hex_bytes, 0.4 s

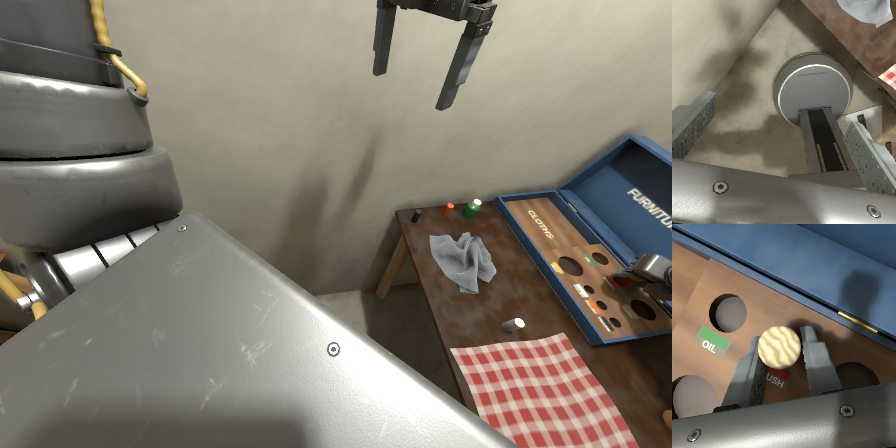R 728 527 207, 34 87 36, 74 0 -68, 29. L 101 136 333, 0 100 0, 58 0 -82, 110. Head 35 55. Camera 589, 0 82 57, 100 0 0

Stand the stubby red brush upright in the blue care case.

7D77FC841800800800C7E800800800800800800000800800
